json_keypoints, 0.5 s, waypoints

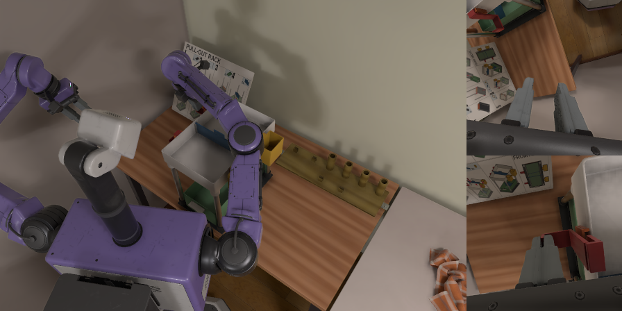R 617 -13 303, 22 -13 -97, -49 -87 1, 3. L 402 265 435, 21 -30 -93, -44 82 -37, 30. Base. Camera -292 -342 1186, 62 15 -77, 17 -98 -5
{"right": {"points": [590.9, 1.9, 419.1, 622.7, -3.4, 303.0, 611.6, -23.3, 303.1]}, "left": {"points": [376.7, 301.4, 546.8, 391.2, 285.5, 426.1, 413.0, 244.3, 444.6]}, "base": [0.0, 0.0, 0.000]}

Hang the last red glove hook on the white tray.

{"right": {"points": [588.2, -0.5, 410.9, 620.2, -6.8, 295.0, 610.8, -24.5, 295.1]}, "left": {"points": [377.1, 301.4, 547.8, 391.6, 285.5, 427.1, 413.5, 244.2, 445.6]}, "base": [0.7, 0.0, 0.000]}
